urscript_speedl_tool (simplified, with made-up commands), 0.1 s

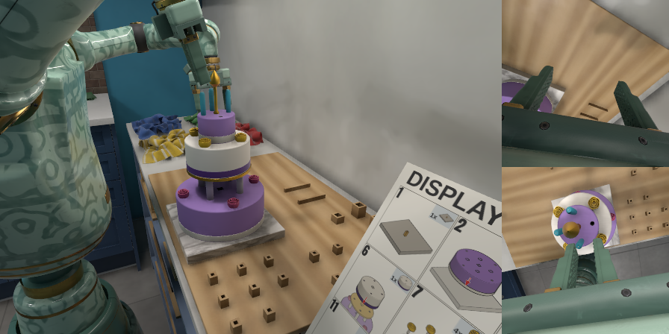R -90 85 604, 26 96 12, 39 1 -92, 22. L -106 239 931, 11 98 -15, 79 1 62, 80. Base. Camera 431, 0 40 91, 100 1 0

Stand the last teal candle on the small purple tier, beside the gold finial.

right: speedl(in_tool([0.057, 0.182, 0.061, -0.09, -0.08, 0.40]), a=5)
right: rq_move(202)
left: speedl(in_tool([0.000, 0.000, 0.000, 0.00, 0.00, 0.00]), a=5)
left: rq_move(69)
set_base([0.000, 0.000, 0.00])
